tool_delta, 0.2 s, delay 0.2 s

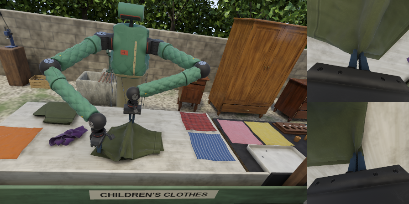R -227 726 661, 0 100 0, -9 0 -100, 3. L -68 642 855, 0 100 0, -100 0 -9, 7. Base. Camera 1565, 6 48 87, 99 -12 0

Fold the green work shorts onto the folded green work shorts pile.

R482489510500500507499 L500500499500500500501
